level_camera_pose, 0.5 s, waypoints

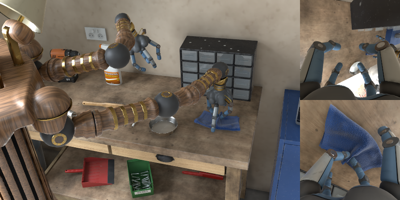R 262 1226 1545, 1 100 0, -92 1 40, 3, tips 0 -14 177, 116 0 177, -1 9 174, -116 0 176. L -81 1011 1787, 45 89 -6, 83 -40 38, 84, tips 0 52 179, 52 0 179, 0 -52 179, -52 0 179. Camera 2151, -5 58 82, 100 9 0
R566806636501600500408501540003t500500500i500500500m500500500r500500500 L480753697545589494583460538084t500500500i500500500m500500500r500500500

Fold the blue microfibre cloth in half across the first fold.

R566799636500600500408500540000t500521486i499500500m501475482
